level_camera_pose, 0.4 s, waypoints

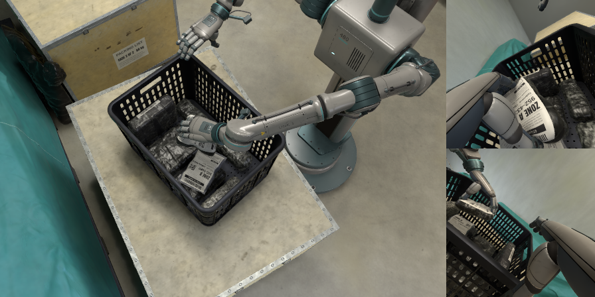R -57 941 790, -27 92 -29, -61 -39 -69, 93, tips 14 -36 105, 21 130 99, 4 132 103, -12 132 99, -32 124 77. L -55 1012 534, -13 97 20, 90 21 -39, 93, tips 16 10 122, 21 -105 118, 4 -106 123, -12 -111 116, -28 -98 100. Camera 1256, 2 90 43, 100 -2 0
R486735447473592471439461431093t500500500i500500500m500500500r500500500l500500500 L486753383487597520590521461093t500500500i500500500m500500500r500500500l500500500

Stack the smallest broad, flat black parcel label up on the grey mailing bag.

R486737447473594477432465436093t501499499 L487764375485599493588510453085t499483502i500511503m501508501r500501500l500501501
